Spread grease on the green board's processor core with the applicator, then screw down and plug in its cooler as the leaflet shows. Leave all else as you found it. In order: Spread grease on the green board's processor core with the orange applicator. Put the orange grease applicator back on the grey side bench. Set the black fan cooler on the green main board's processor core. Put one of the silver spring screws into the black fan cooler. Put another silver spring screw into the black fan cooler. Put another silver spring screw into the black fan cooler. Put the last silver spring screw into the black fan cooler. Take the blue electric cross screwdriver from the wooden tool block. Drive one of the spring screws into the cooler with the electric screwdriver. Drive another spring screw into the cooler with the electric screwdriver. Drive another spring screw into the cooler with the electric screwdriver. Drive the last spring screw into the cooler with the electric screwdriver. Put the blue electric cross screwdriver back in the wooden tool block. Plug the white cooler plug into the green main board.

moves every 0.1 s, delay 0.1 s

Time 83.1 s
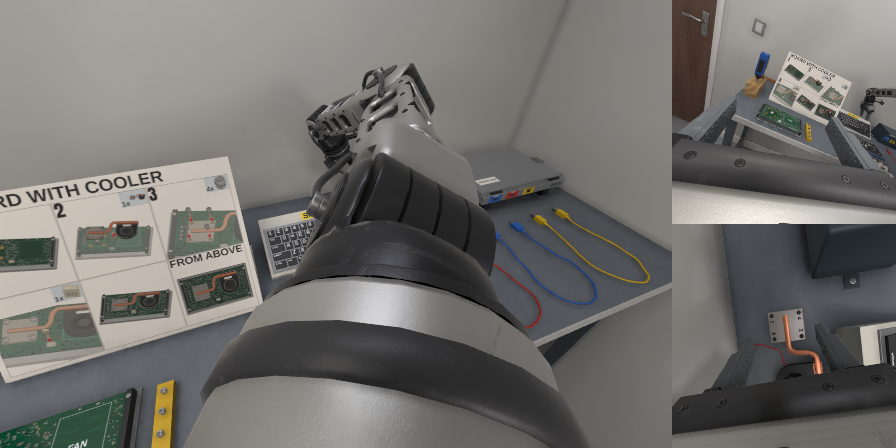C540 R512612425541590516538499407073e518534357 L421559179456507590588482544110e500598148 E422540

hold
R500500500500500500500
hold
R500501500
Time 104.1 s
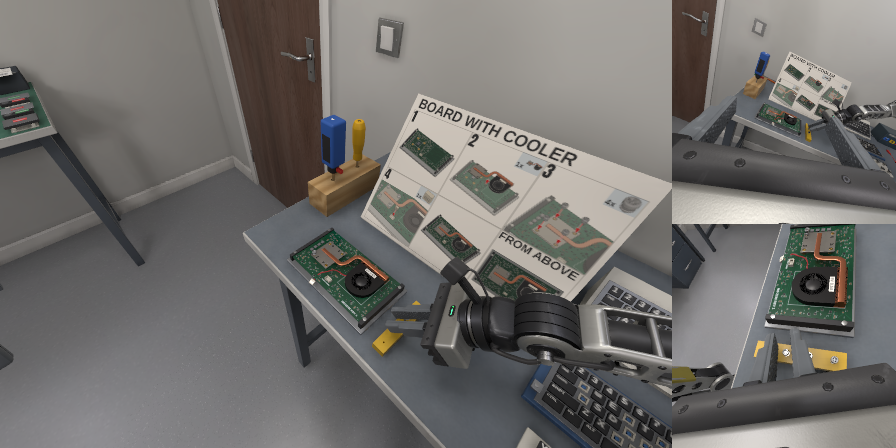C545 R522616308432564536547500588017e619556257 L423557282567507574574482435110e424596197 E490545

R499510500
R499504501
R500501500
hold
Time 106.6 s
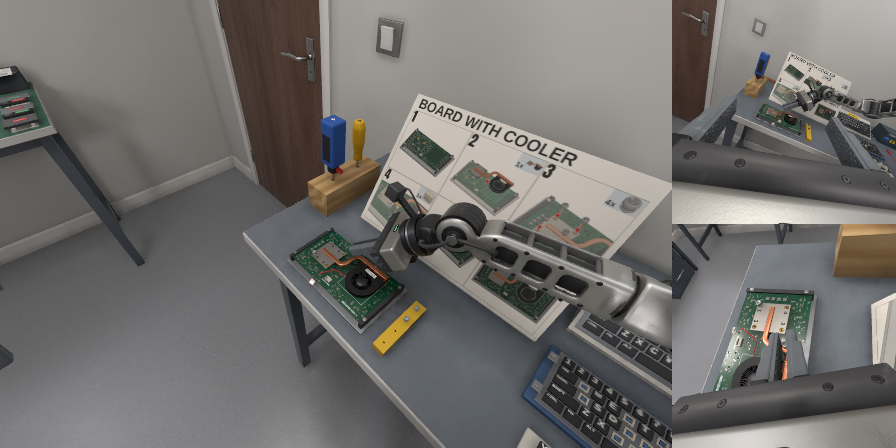C545 R506611345432564536547500588008e599572280 L423557282567507574574482435110e424596197 E490545

R484502506
R482503506
R486504505
R491505503
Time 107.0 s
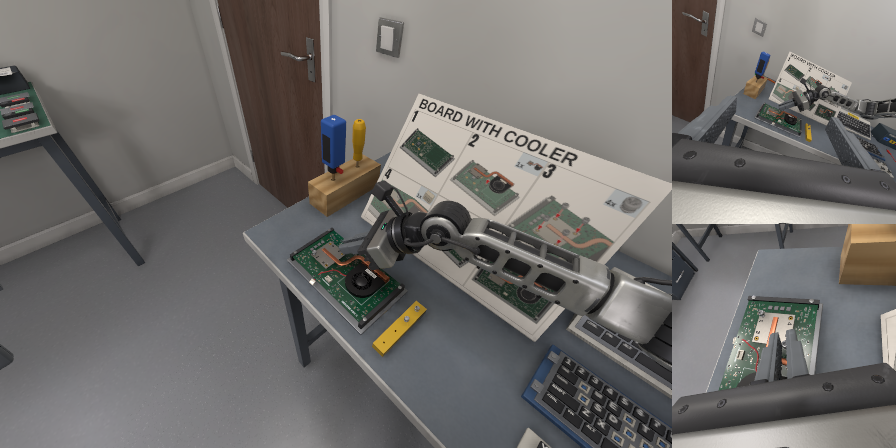C545 R500612348432564536547500589008e593575283 L423557282567507574574482435110e424596197 E490545

R496505502
R499505501
R501505500
R501504499
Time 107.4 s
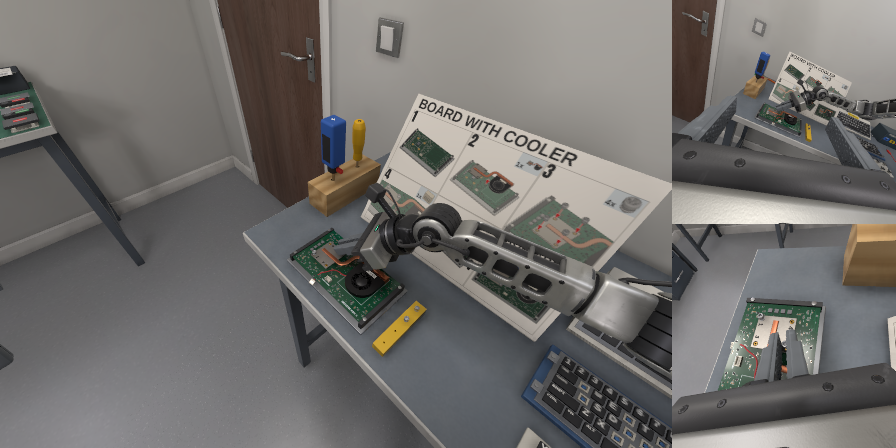C545 R499615348432564536547500589008e592576283 L423557282567507574574482435110e424596197 E490545

R500503500
hold
R500501500
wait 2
R500501500500500500510
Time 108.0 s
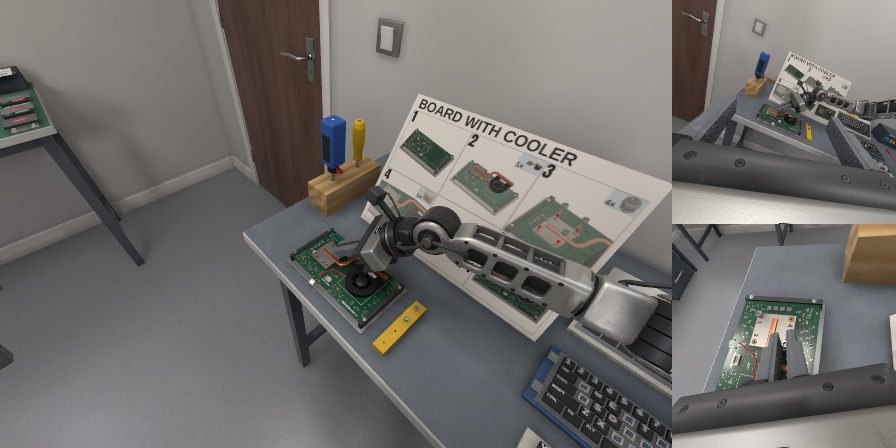C545 R499615348432564536547500588008e592576283 L423557282567507574574482435110e424596197 E490545

R500501500500500500509
hold
hold
R500495500
R500485500e504493505
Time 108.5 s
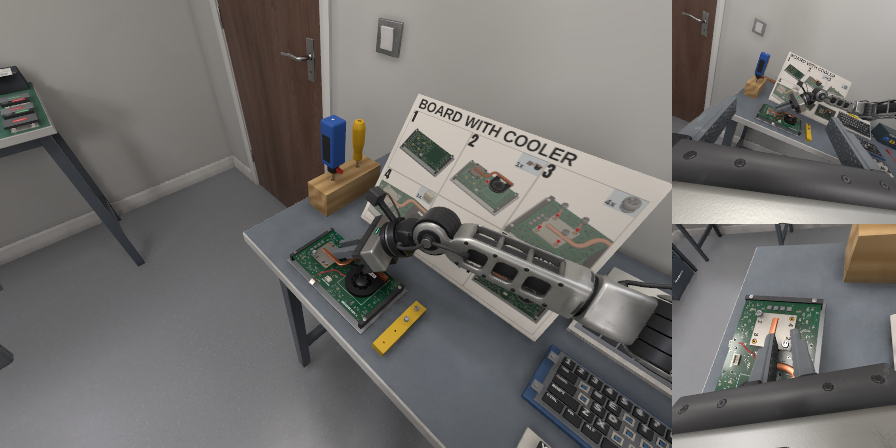C545 R499615348432564536547500589017e592576283 L423557282567507574574482435110e424596197 E490545

R506482493
R517490479
R526498468
R530502464
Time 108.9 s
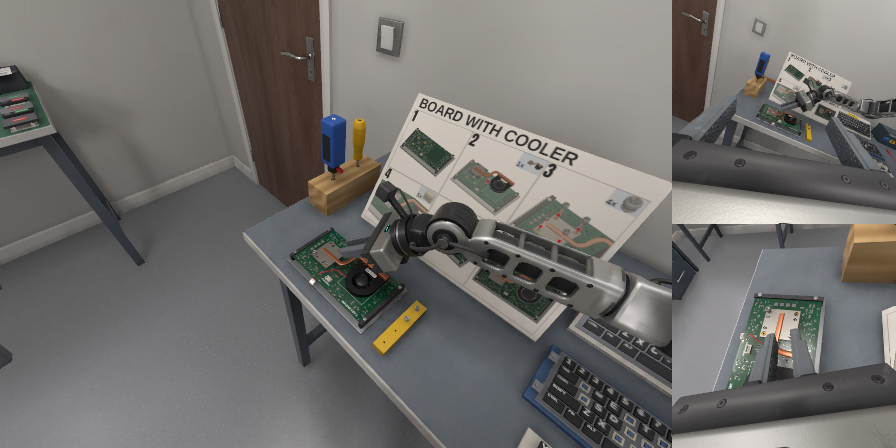C545 R505610341432564536547500588017e601571278 L423557282567507574574482435110e424596197 E490545

R530504462
R530505462
R530504462
R529504463
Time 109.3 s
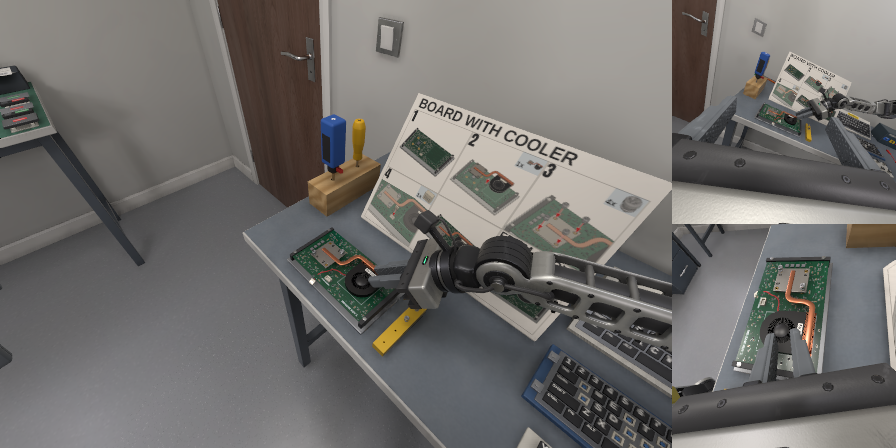C545 R518612324432564536547500588017e614561266 L423557282567507574574482435110e424596197 E490545

R526506467
R521510473
R513512482
R504514492
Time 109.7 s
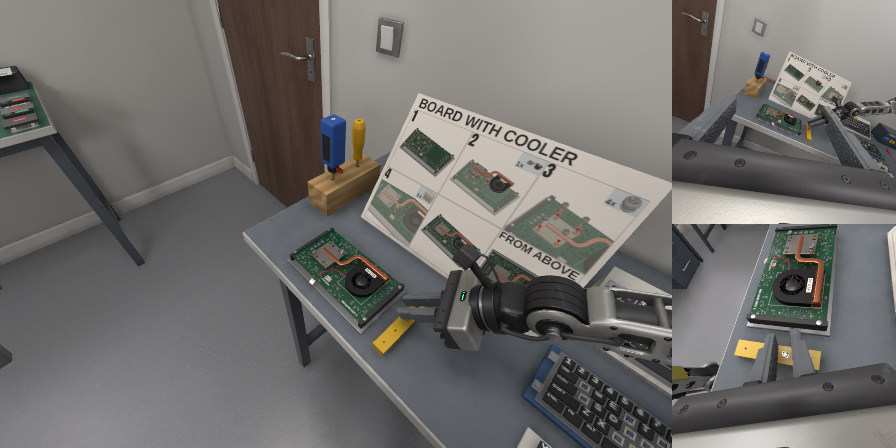C545 R527615313432564536547500588017e621551259 L423557282567507574574482435110e424596197 E490545

R500511499
R499506500
R500501500500500499500
hold
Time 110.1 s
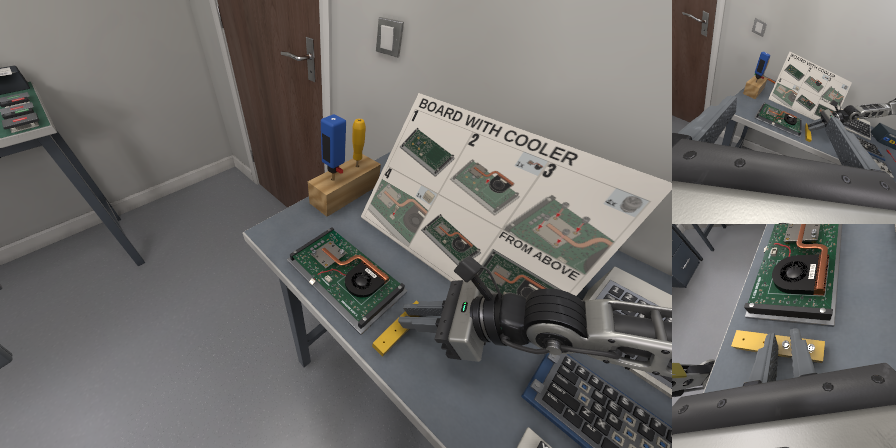C545 R527618312432564536547500588017e620553258 L423557282567507574574482435110e424596197 E490545

hold
R499500500500500500483
hold
hold
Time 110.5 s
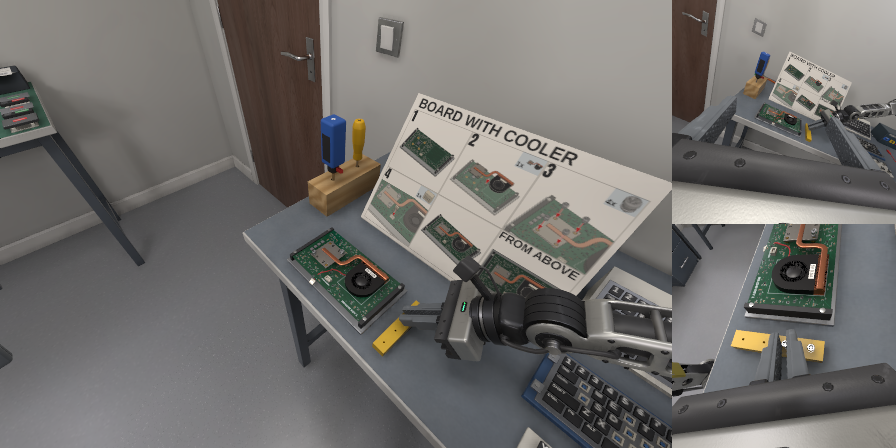C545 R527618312433564536547499588008e620553258 L423557282567507574574482435110e424596197 E490545

hold
R500495500
R500486500
R495479505
R486480514
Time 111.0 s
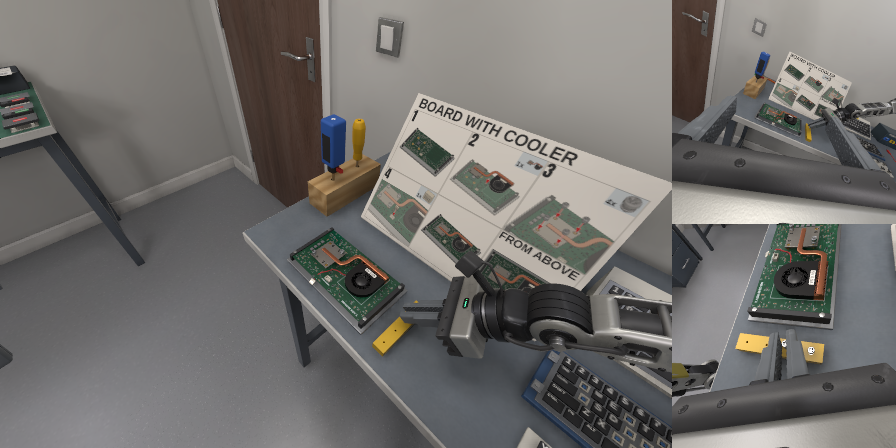C545 R526613313433565536547500588008e621550259 L423557282567507574574482435110e424596197 E490545

R475485524e486524517
R469492531
R466496533
R466498532
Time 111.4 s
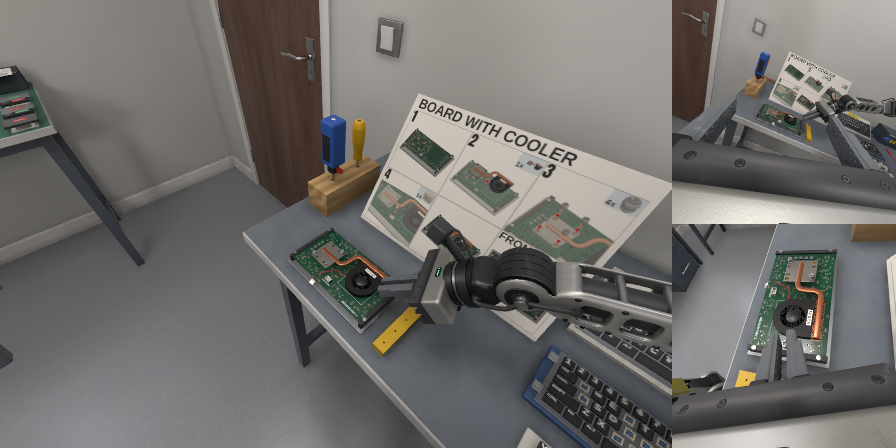C545 R514609325432564536547500589008e612564268 L423557282567507574574482435110e424596197 E490545

R467500529
R469504526
R475505521
R482505514
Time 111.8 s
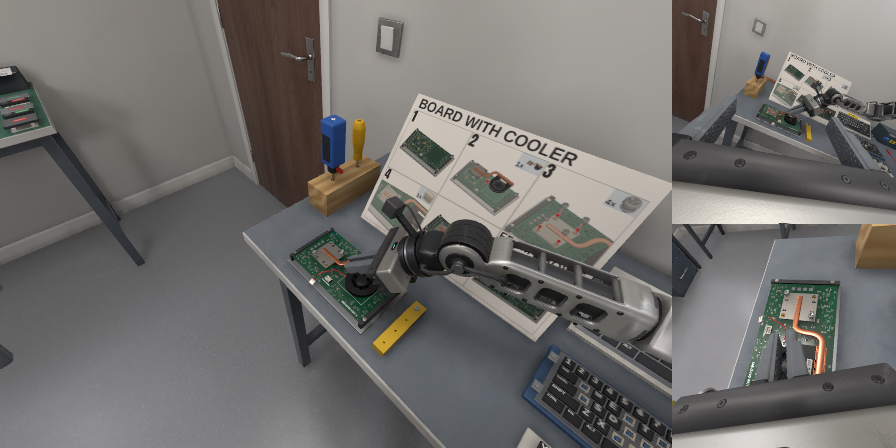C545 R501610336432565536546500589008e599574277 L423557282567507574574482435110e424596197 E490545

R489504508
hold
hold
R500500500
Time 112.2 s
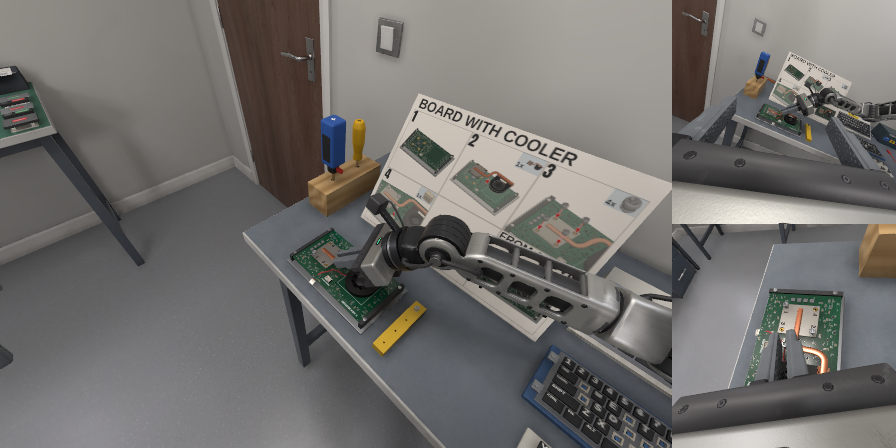C545 R498611338433564536547499588008e596576279 L423557282567507574574482435110e424596197 E490545

hold
R496500502
R488501504
R483502506
R483503506
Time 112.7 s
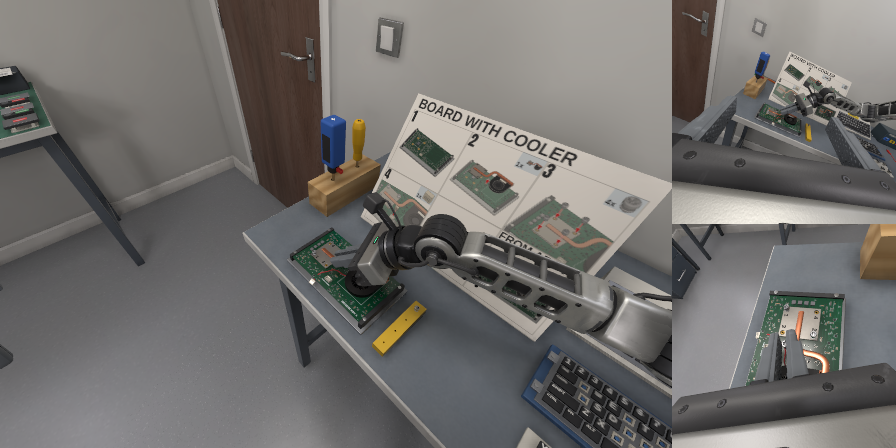C545 R495611339432564536547500588008e591578281 L423557282567507574574482435110e424596197 E490545

R488505504
R495505502
R499505501
R500505500
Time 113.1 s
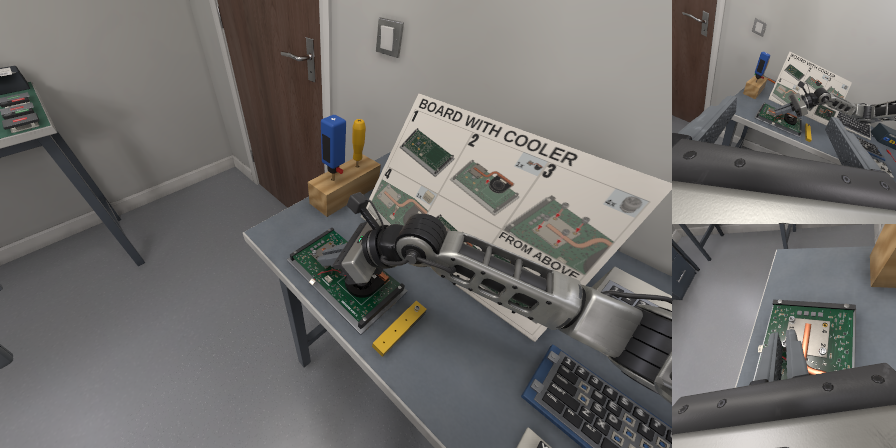C545 R491613341432564536547500588008e588580282 L423557282567507574574482435110e424596197 E490545

R500505500
R500504500
hold
hold
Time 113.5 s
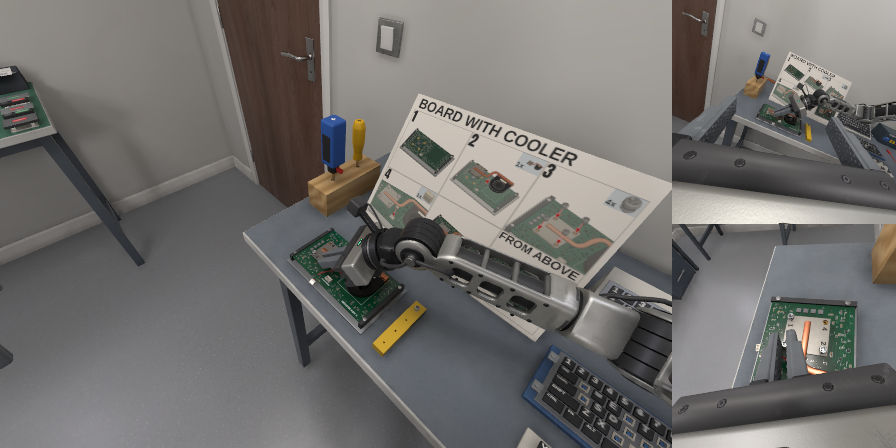C545 R491615341432564536547500588008e588580281 L423557282567507574574482435110e424596197 E490545

R500501500500500500510
R500501500500500500509
hold
hold
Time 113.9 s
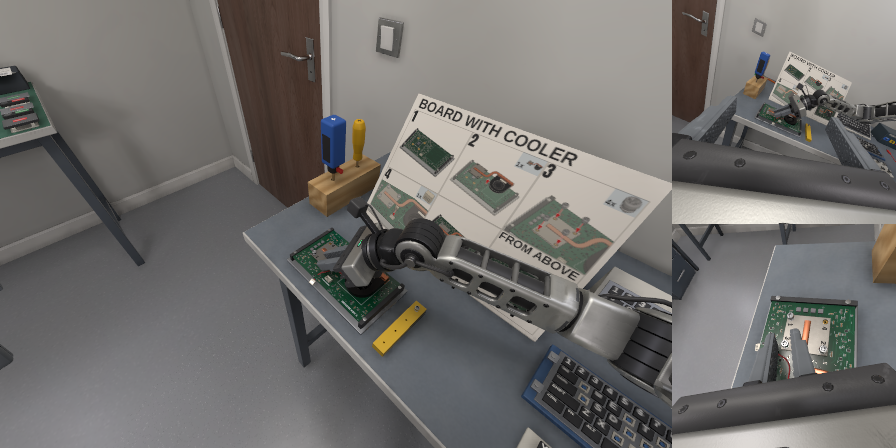C545 R491615341432564536547500588017e588580281 L423557282567507574574482435110e424596197 E490545

R500494500
R500484500
R510482495
R526490487
R538499479
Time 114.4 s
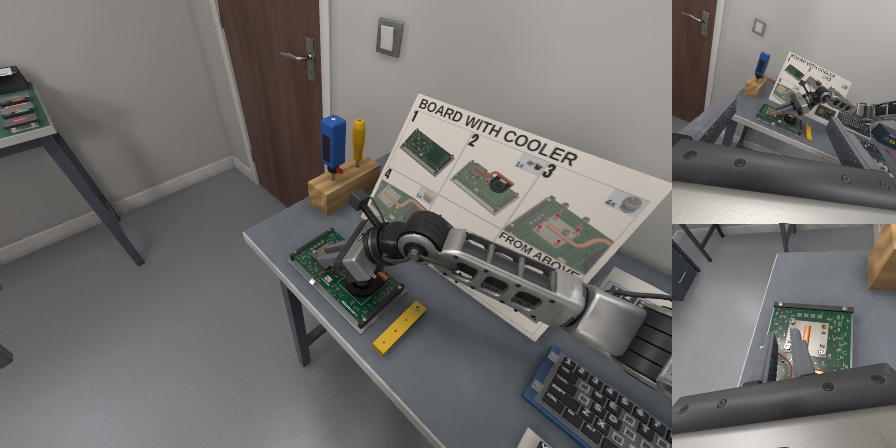C545 R494610339433564536547499588017e594577279 L423557282567507574574482435110e424596197 E490545

R542503476
R543504476e540470475
R543504476e538464476
R543505476e535460476
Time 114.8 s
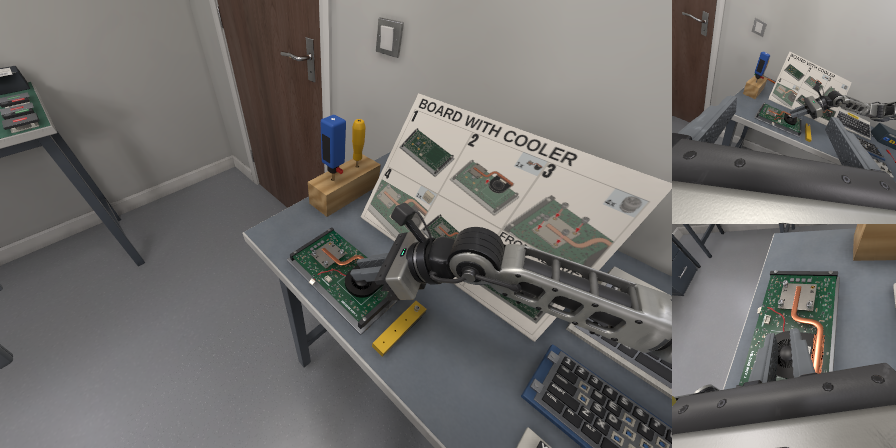C545 R512611329432564536547499588017e611565269 L423557282567507574574482435110e424596197 E490545

R543505476
R540506478499500500500
R532509482
R521512489
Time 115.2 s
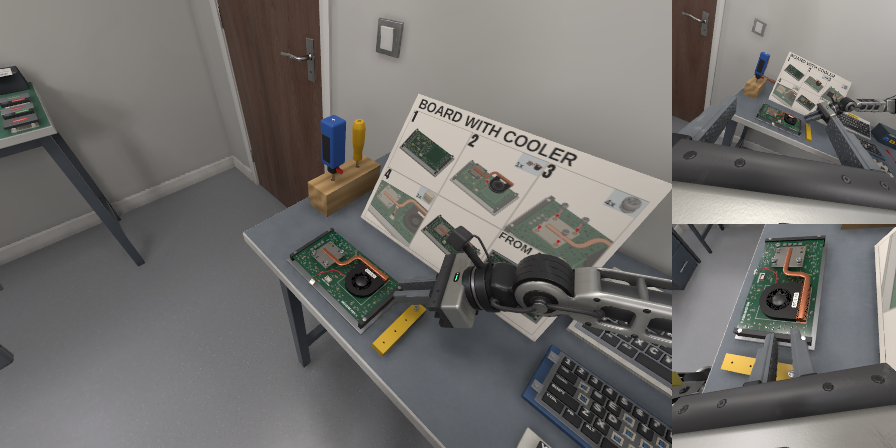C545 R529613320432565536547500588017e621548261 L423557282567507574574482435110e424596197 E490545

R509514495
R501512499
hold
hold
